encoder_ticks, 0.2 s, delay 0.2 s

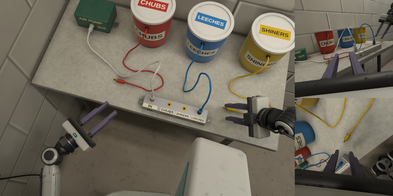R joints 79 72 -89 121 -97 51 -57, 462 -211 81, 35 41 -84, -88 -17 -45, 36. L joints -24 18 18 110 113 -52 90, 434 225 70, 73 -68 1, -68 -73 -1, 36. Torso joints 334. Base. Camera 122 62 1065, 35 3 -94, 9 -100 0
2945,2867,1034,3421,939,2625,1400,36,1779,2251,2248,3296,3336,1453,3073,36,334,0,0,2048

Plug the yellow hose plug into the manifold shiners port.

2918,2894,1058,3294,1165,2627,1319,36,1779,2251,2248,3296,3336,1453,3073,36,334,0,0,2048
